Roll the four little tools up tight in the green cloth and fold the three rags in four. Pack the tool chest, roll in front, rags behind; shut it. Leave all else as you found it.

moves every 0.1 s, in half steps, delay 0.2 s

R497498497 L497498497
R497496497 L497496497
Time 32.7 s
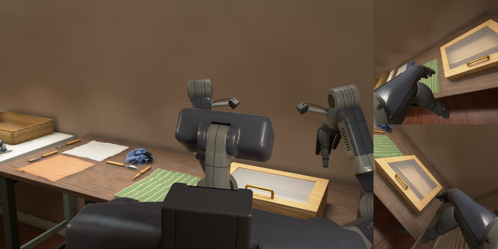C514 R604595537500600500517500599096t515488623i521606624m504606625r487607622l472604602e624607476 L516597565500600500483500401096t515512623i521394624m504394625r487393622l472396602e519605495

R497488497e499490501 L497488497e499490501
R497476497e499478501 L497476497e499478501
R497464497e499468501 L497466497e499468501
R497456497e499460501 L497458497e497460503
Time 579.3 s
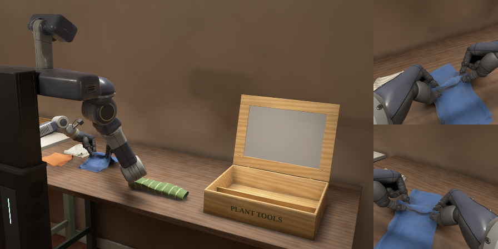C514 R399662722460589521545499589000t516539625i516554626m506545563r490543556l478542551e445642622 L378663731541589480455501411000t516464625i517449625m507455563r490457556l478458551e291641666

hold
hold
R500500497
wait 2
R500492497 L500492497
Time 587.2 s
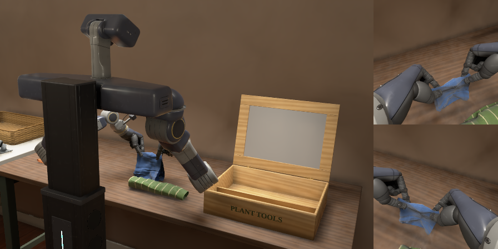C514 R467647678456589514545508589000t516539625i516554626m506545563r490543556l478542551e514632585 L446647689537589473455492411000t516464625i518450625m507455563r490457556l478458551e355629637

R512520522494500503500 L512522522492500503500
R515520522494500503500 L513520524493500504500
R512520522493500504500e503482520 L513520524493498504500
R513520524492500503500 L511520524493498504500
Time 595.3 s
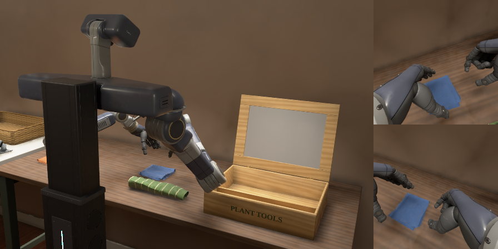C514 R483642678462591519545501589021t515523624i515572625m507544574r490540566l479539559e521631580 L457642692538591481455500411096t515512623i521394624m504395625r487394622l472400604e360625645

Rt500475501i501524501m497520540r499508536l501499523
Rt500471498i504525498m496554545r497540553l497520545
Rt500478497i503519497m497553531r498563543l491554543
Ri505510497m500537510r499553519l492563519
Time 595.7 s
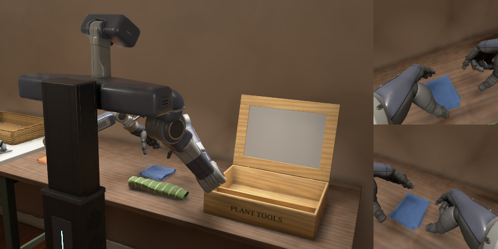C514 R483642678462591519545501589041t515510626i515585628m505546595r490538580l480537566e521631580 L457642692538591481455500411096t515512623i521394624m504394625r487393622l472396602e360625645

Rm502518500r500527502l494545497
Rm501510500r500513498l501515495
Rl501506497
Rm500502500l501503498
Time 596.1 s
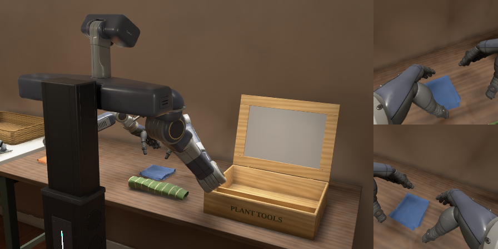C514 R483642678462591519545501589096t515489623i520602625m503600626r488600623l471598606e521631580 L457642692538591481455500411096t515512623i521394624m504394625r487393622l472396602e360625645

R500500494t500509502i500494500m500491500r500492500l500495503 L500500492t500489501i500508501m500509500r500508500l500506503
R501502484i500491500m500488500r500488500l500490505 L501502482i500512501m500512500r500512500l500509505
R499504472t500508501i500491500m500489500r500489500l500495502 L500504470500500503500t500491501i500512500m500512500r500512500
R497504462499500499500t500504500i501498500m500496500r500496500l500497501 L500506462t500495501i500505500m500505500r500505500l501506503
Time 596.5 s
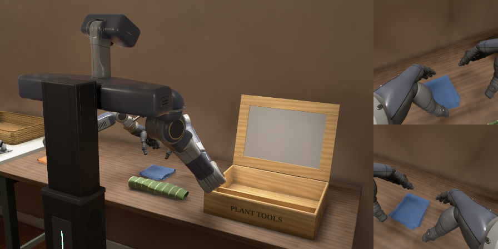C514 R483642678462590519545501589093t515492624i520598626m504601626r488602622l472599605e521631580 L457642691538591481455500411092t515506624i521400625m504399625r487398622l472399604e360625645

R499508455t500503500i501499500m500497500r500497500 L500508453500500503500t500495501i500501500m500501500r500503500l501503501e495508487
R500510450497500500500t500503500 L500510450497500503500t500498500i500501500m500502500
R498510449496498499500t500501500i500501500m500500499 L500510448497500503500i500501500
R498510449t500506501i500498500m500499500e495516465 L500510448r500501500
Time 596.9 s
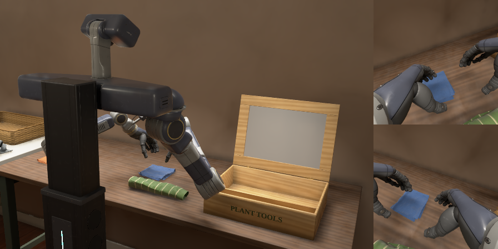C514 R483644671462591518545501589080t515499625i521593626m504594626r488594622l473591609e520635574 L457644684536591481455499411077t515499625i521407625m504406625r488406622l472406608e359627642

R498510449496500499500t500500499i500501500e490518461 L500510448499502504500l499497499
R500510448t500506500i500497500m500498500e485518461 L500510448
R498512449496500499500t501512500i499494500m500496500 L500510448497500503500
R498512449t500502500i499500500m500499500 L500510448497500503500
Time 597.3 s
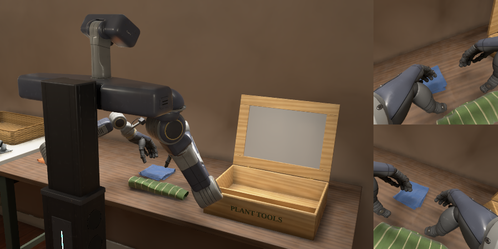C514 R483646660463591516545503589075t515503625i521592626m504592625r488593622l473590609e517639566 L457646673534592480455497411075t515498624i521408625m504408625r488408622l473409609e359631637

R498510449t500495500i500502500m500501500 L500510448
R498510449496500499500 L500510448500500503500
R498510452 L500510450499500504500e501508484
R500510456 L500508456e500504489
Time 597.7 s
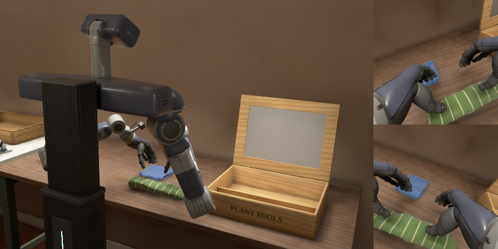C514 R482649648463592514545504589072t515505625i521591626m504591625r488593622l473590609e511644556 L457649660532592479455495411075t515498624i521408625m504408625r488408622l472407608e359635632

R499508466497498500500 L500508465
R498504473 L499506475499502501500
R499502483499500499500 L499502483
L500500492
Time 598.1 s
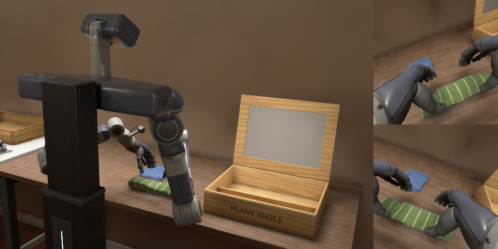C514 R482651640464592512545506589075t515502625i521591626m504592625r488593622l473590609e500648547 L457651652531593478455494411075t515498624i521408625m504408625r488408622l472407608e359637628

hold
hold
hold
hold
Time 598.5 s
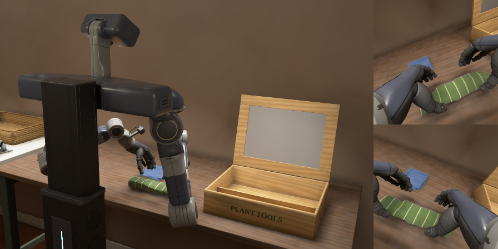C514 R482651638464593512545506589075t515502625i521591626m504592625r488593622l473590609e497649546 L457651651530593477455493411075t515498624i521408625m504408625r488408622l472407608e359637627

hold
R499500499 L499500499
Re508500500
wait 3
R498506496 L500506497
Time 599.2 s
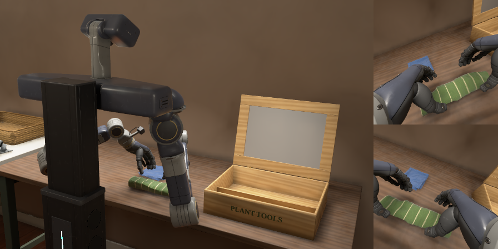C514 R482651638464593512545506589075t515502625i521591626m504592625r488593622l473590609e498648546 L456651651530593477454493411075t515498624i521408625m504408625r488408622l472407608e359637627

R498514496 L500512497
R500520497e439508486 L500518497
R500522497501500499500e401508489 L498524496503500500500
R499526499 L498528496
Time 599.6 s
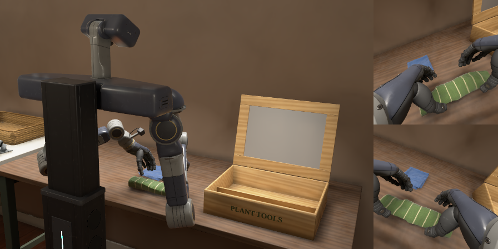C514 R482653638464593512545506589075t515502625i521591626m504592625r488593622l473590609e495649545 L457653651530593477454493411075t515498624i521408625m504408625r488408622l472407608e358637626

R497528497501500499500 L498530496
R498530496 L500530497501500499500
R500532494501500499500 L501530496
R501532496 L501530496
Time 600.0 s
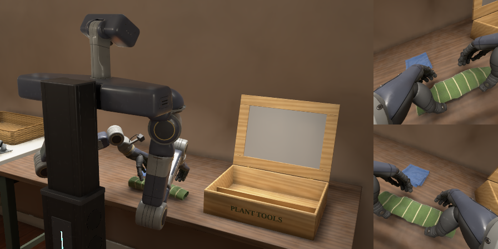C514 R481659638464593512545505589075t515502625i521591626m504592625r488593622l473590609e471649543 L456659650530593478454494411075t515498624i521408625m504408625r488408622l472407608e356638623

R500532497503500500500 L501530496503500500500
R500528497 L500528497
R498522496501500499500 L501522496
R500516497 L500516497501500499500
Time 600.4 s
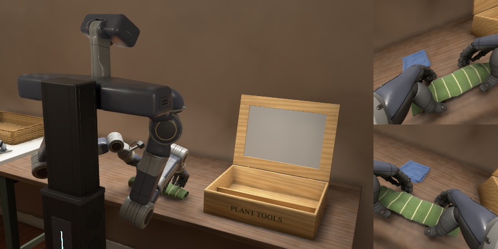C514 R482666638465593514545504589075t515502625i521591626m504592625r488593622l473590609e459647541 L457666650531593480454496411075t515498624i521408625m504408625r488408622l472407608e354638620

R500512497 L500512497
hold
hold
hold
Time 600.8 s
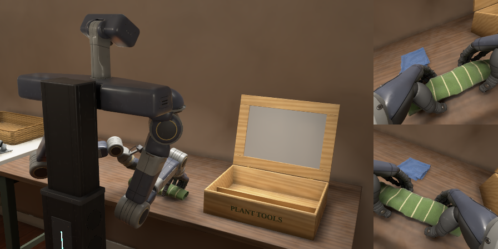C514 R481670638465593514545503589075t515502625i521591626m504592625r488593622l473590609e456645540 L457670650532593480454496411075t515498624i521408625m504408625r488408622l472407608e353637619

hold
Rt500501500i500498500m500496500r500497500l500497500 Lt500495500i500505500m500504500r500504500l500504501
Rt500509500i500490500m500488500r500489500l500489500 Lt500487500i500512500m500512500r500512500l500512501
Rm500488500r500489500 Li500512500m500512500r500512500l500513501
Rt500509500i500491500m500488500r500489500l499494499 Lt500489500i500512500m500512500r500512500
Rt500508500i500490500r500489500l499499499 Lt500490500i500505500
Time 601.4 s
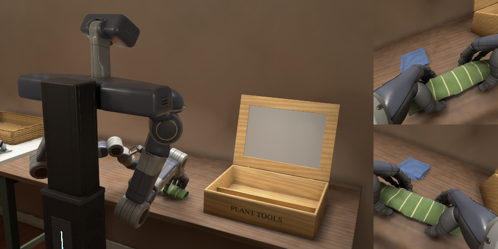C514 R481670638465593514545503589064t515506625i521585626m504584625r488586622l473581611e456645540 L457670650532593480454496411059t515490624i521416625m504416625r488415622l473417610e353637619

Rt500509500i500494500m500495500r500495500l500496500 Lt500497500i500505500m500505500r500505500l500504500
Rt500509500i500494500m500495500r500495500l500496500 Lt500498500i500504500m500504500r500504500
Rt500500499i500496499m500498500r500494500l500493500 Lt500501500i500501500m500501500r500505500l500505500
Rt500505499i500491499m500495500r500491500l500493500 Lt500495500i500502500m500501500r500505500l500505500
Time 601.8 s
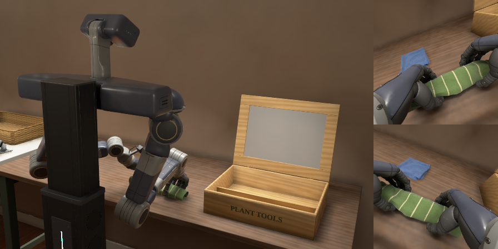C514 R481670638465593514545503589046t515515625i521577626m504575625r488575622l473577609e456645540 L457670650532593480454496411041t515481624i521425625m504425625r488425622l473423609e353637619

Rt501511498i500489498m500494499r500492500l500493500 Lt501489498i500505499m500503499r500504500
Rt501513498m500494499 Lt501486498i500507499m500504499r500503500
Rt501512498i500491499m500495499r500496500l500496500 Lt501488498i500506499m500505499r500504500l500503500
Rt500507499i500493499r500496499l500497500 Lt500492499
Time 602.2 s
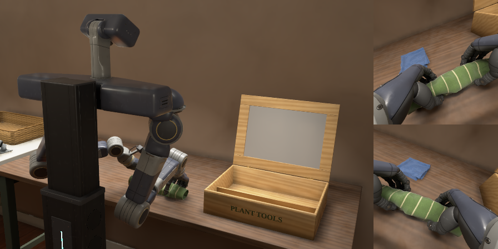C514 R481670638465593514545503589037t515519624i521571625m504570625r488567622l472569609e456645540 L457670650532593480454496411036t515479624i521428625m504427625r488429622l472428609e353637619

R501500499t500504500i500496500r500495499l500496500 Lt500496499r500504500l500503500
Rt499503500m500497500 Lt500497499i500503500m500502500
Rt499502500i500498500r500496500l500498500 Lt500498500i500502500l500502500
Rr500496500l500498500 Lt500499500i500501500
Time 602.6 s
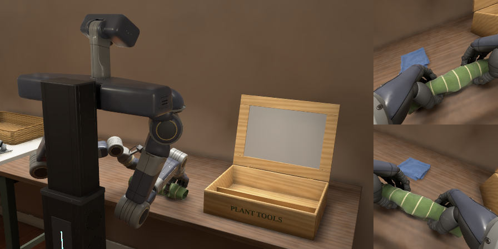C514 R481670638465593514545503589029t516522624i521565625m504567625r488564622l472564609e456645540 L457670650532593480454497411029t515475624i521431625m504430625r488433622l472432610e353637619

Rm500498500l500498500
Rt500502500 Lt500499500l500501500
Rr500497499
Rl500499500 Lt500499500
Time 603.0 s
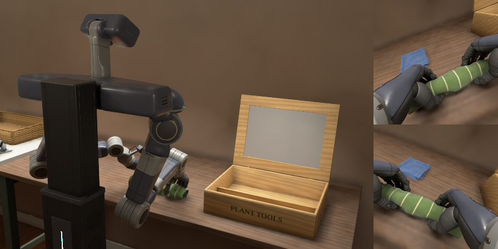C514 R482670638465593514545503589029t515521624i521565625m504565625r487562622l472562609e456645540 L457670650532593480454497411030t515476624i521431625m504431625r488434622l472433610e353637619

Rr500497499 Lt500499500
hold
Rm500499500
Lt500499500
hold
Rm500499500 Li500500501
hold
R500494497 L500496497l500501500
R500488497i500499500 L501490499
R501482499e504502507 L501482499
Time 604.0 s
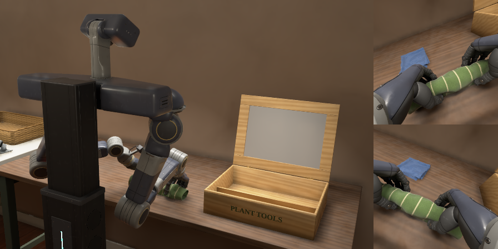C514 R482670638465593514545503589029t515520625i521564625m504564626r487560622l472560609e456645540 L457670650531593480454496411031t515477624i521431626m504431625r488434622l472434610e353637619

R501480499r500498500l500499500 L500478497499500501500t500498500m500501501l500501500
R499476499499500501500i500498500m500499500 L500476497
R499474499 L501474499i500501499
R501474499499500501500t500503500 L501472499497500500500i500502499m500502499l500501500
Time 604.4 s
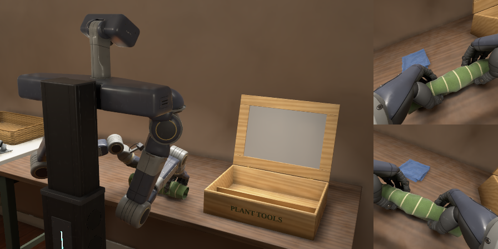C514 R482667638465593514545503589029t515521625i521565625m504564626r487559622l472560609e457646541 L457667650531593480454496411031t515477625i521431626m504431625r488434622l472435610e354638620

R500474497m500499500r500499500 L500474497t500497499
R500474497499500501500r500498500l501499500 L500474497
R499474499t500504500i500497500m500499500 L499474499499500501500m500501500
R501476499m500499500 L501476499
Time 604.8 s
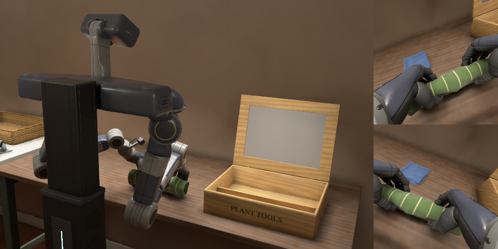C514 R482661638465593513545505589028t515521625i521564626m504563626r487558622l472559609e463648543 L457661650531593478454494411030t515477625i521432625m504432625r488435622l472436610e356638621

R501480499499500501500l500499500 L501480499
R500486497t500505499i499496499m500498499r501498499l500498500 L500484497
R501490496t500506499 L501488499
Rm500498500r500497499
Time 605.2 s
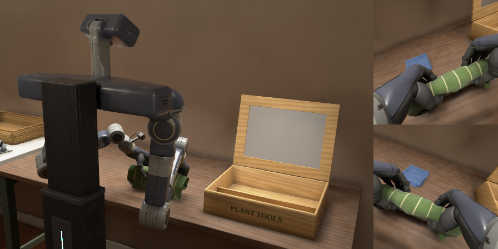C514 R482656638464593512545506589028t515521625i522564626m504562626r487557622l473558609e477650543 L457656650530593478454493411030t514477624i521432625m504432625r488435622l472436610e358639623

hold
hold
L499498499
hold
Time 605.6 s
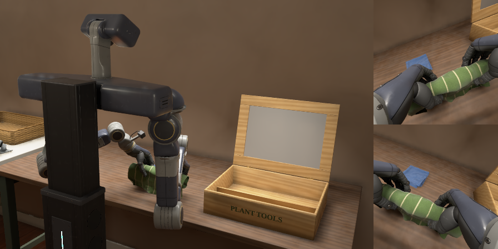C514 R482655638464592511545506589027t515521625i521563626m504561625r487556622l473557609e485650543 L457655650530593478454493411030t514477624i521432625m504432625r488435622l472436610e359639624

hold
hold
hold
hold
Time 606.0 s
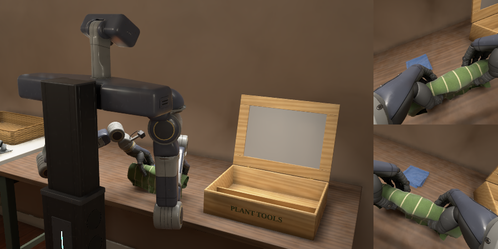C514 R482655638464592512545506589026t515521625i521563626m504560626r487556622l473557609e485650543 L457655650530593478454493411030t514477624i521432625m504432625r488435622l472436610e359638624

hold
hold
hold
hold
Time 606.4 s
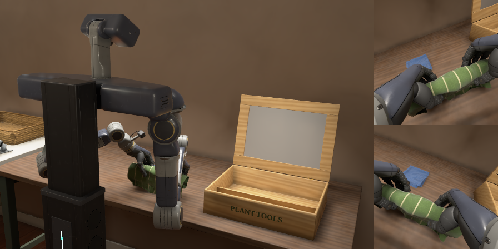C514 R482655638464592512545506589026t515521625i521563626m504560626r487556622l473557609e485650543 L457655650530593478454493411030t514477624i521432625m504432625r488435622l472436610e359638624

hold
hold
R500492497e530498503 L499492499
R500484500e563496509 L500484500
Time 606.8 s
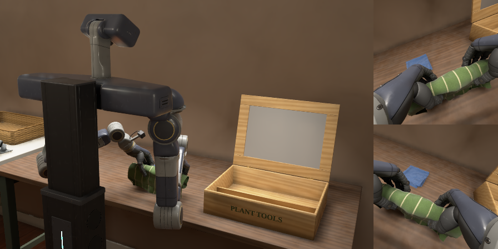C514 R482655638464592512545506589026t515521625i521563626m504560626r487556622l473557609e485650543 L457655650530593478454493411030t514477624i521432625m504432625r488435622l472436610e359638624

R501476501 L501474501
R503470503 L503468503
R503464503 L503464503
R501460501 L503462503
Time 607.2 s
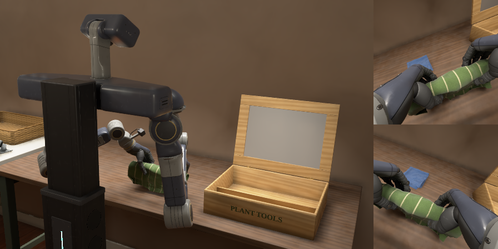C514 R482652638464592512545506589026t515521625i521563626m504560626r487556622l473557609e495649545 L457652650530593478454493411030t514477624i521432625m504432625r488435622l472436610e360638626

R502460504 L502460504
R503462506 L503462506
R505464510 L505464510
R506466511 L506464511
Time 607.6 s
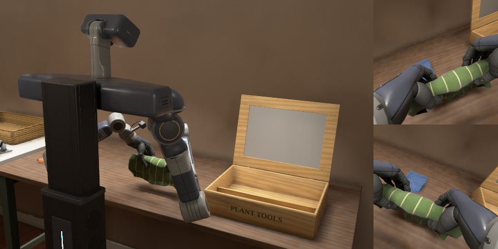C514 R482644639464592512545506589026t515521625i521563626m504560626r487556622l473557609e508646552 L458644651530593478454493411030t514477624i521432625m504432625r488435622l472436610e364637632

R506468514 L507466512e513474542
R508468515 L508468515t501497500
R509468520 L509470520
R511470521 L511470521
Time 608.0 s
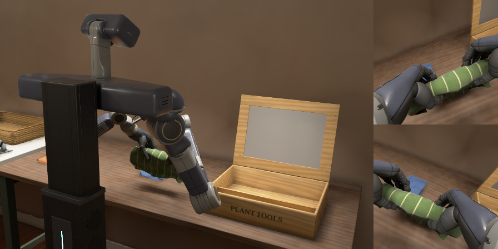C514 R484638641464592512545506589026t515521625i521563626m504560626r487556622l473557609e516641560 L459638654530593478454493411030t514477624i521432625m504432625r488435622l472436610e367632640

R511472521 L512472522
R511472521 L512472522
R512474522e524470530 L512472522
R511474524 L511474524500498500500
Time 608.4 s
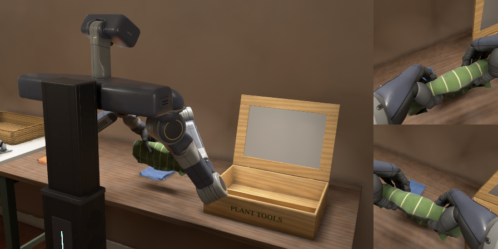C514 R486631646464592511545507589026t514521625i521563626m504560626r487556622l473557609e522636568 L461631658530593477454493411030t514477625i521432625m504432625r488435622l472436610e370627647

R511476521 L511476521
R509478517 L509478517
R506482511 L507482512
R503488508 L503488508
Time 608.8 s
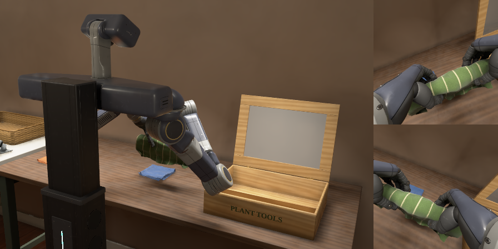C514 R489625652464592511545507589026t514521625i521563626m504560626r487556622l473557609e526630574 L464625664530593477455493411030t514477625i521432625m504432625r488435622l472436610e373623653

L500494503
hold
R500498497 L500498497
hold
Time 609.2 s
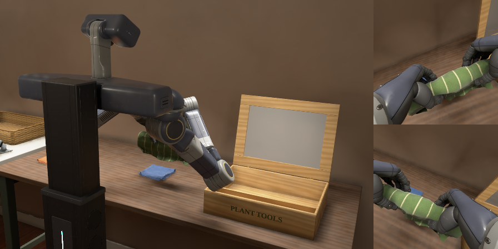C514 R490623654464592511545507589026t514521625i521563626m504560626r487556622l473557609e527628577 L466623666530593477455493411030t515477625i521432625m504432625r488435622l472436610e375620655

hold
hold
hold
hold
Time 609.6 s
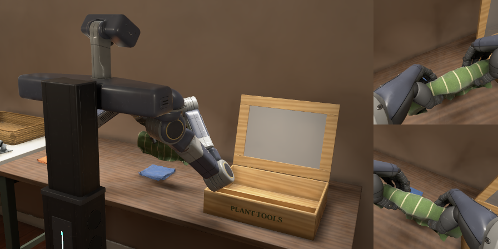C514 R490622654464592512545506589026t514521625i521563626m504560626r487556622l473557609e527628576 L466623666530593478455493411030t515477625i521432625m504432625r488435622l472436610e375620655

hold
hold
B500499500
B500493500
B500484500
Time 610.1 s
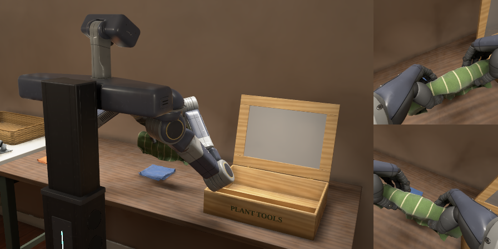C514 R490622654464592512545506589026t514521625i521563626m504560626r487556622l473557609e527628576 L466623666530593478455493411030t515477625i521432625m504432625r488435622l472436610e375620655

B500475500
B500467500
B500458500
B500451501
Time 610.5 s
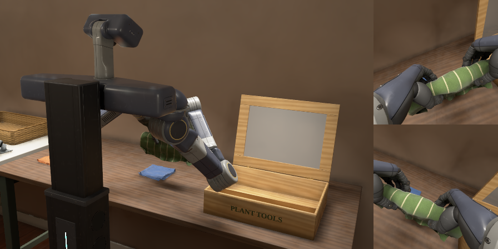C514 R495622652464593511545506589026t514521625i521563626m504560626r487556622l473557609e533628574 L470623664530593477455493411030t515477625i521432625m504432625r488435622l472436610e380620652

B500446501
B500441500
B500437500
B501434500
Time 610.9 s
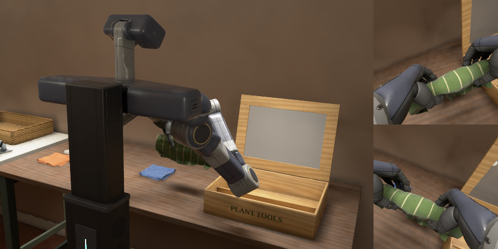C514 R513622642464592511544506589026t514521625i521563626m504560626r487556622l473557609e551628564 L489623655530593478455493411030t515477625i521432625m504432625r488435622l472436610e398620642

B501432500
B500431500
B500431501
B500433501
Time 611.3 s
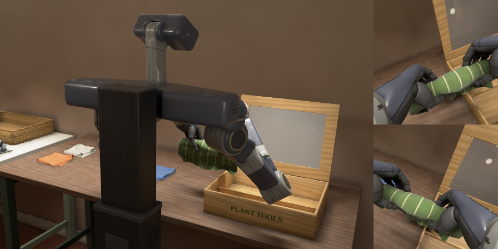C514 R539622630464592511545506589026t514521625i521563626m504560626r487556622l473557609e577628552 L515623642530593478455493411030t515477625i521432625m504432625r488435622l472436610e424620630

B500436501
B500440500
B500445500
B500451500
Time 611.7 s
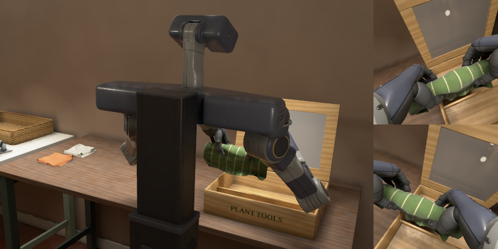C514 R565622616463592511544506589026t514521625i521563626m504560626r487556622l473557609e603628539 L541623628530593478455493411030t515477625i521432625m504432625r488435622l472436610e450620616

B500458500
B500466500
B500474500
B500482500
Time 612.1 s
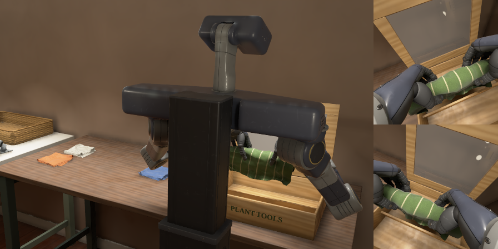C514 R585622606463592512544506589026t514521625i521563626m504560626r487556622l473557609e622628529 L561623618530593478455493411030t515477625i521432625m504432625r488435622l472436610e469620606

B500491500
hold
hold
hold
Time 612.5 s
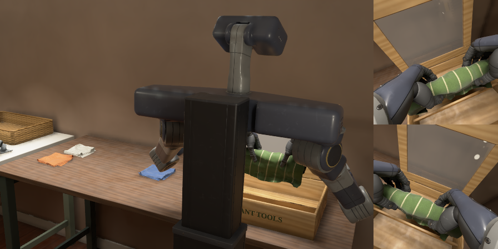C514 R593622602463592511544506589026t514521625i521563626m504560626r487556622l473557609e630628525 L568623614530593478455493411030t515477625i521432625m504432625r488435622l472436610e477620602

hold
hold
hold
hold
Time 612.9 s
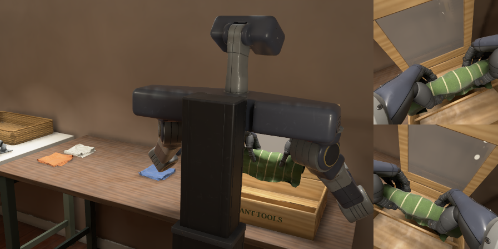C514 R592622603464592511544506589026t514521625i521563626m504560626r487556622l473557609e630628525 L567623615530593478455493411030t515477625i521432625m504432625r488435622l472436610e477620603

hold
Re489508503
Re475516506
Re471520508
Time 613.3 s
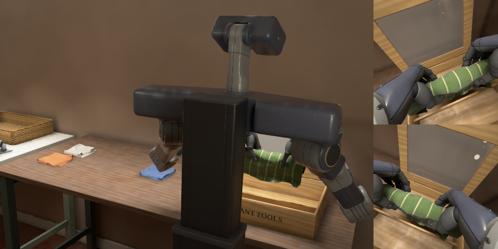C514 R592622603464592511544506589026t514521625i521563626m504560626r487556622l473557609e630628525 L568623615530593478455493411030t515477625i521432625m504432625r488435622l472436610e477620603

R500504497 L499502499
R499508499501500499500 L500508500501500499500
R500514500 L500514500
R500520500504500498500 L501520499504500498500
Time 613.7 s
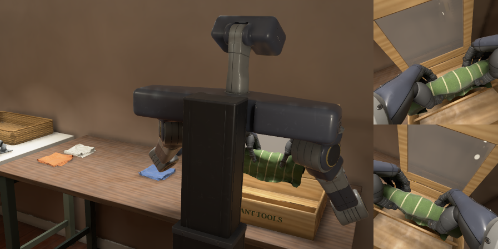C514 R592623603463592511544507589026t514521625i521563626m504560626r487556622l473557609e625631526 L568623615530593478455493411030t515477625i521432625m504432625r488435622l472436610e477621602

R501526501504500498500 L501524501
R501528501504500498500 L501526501504500498500
R501528501504502498500 L500528503504500498500
R501528501506502497500 L501528501506500497500
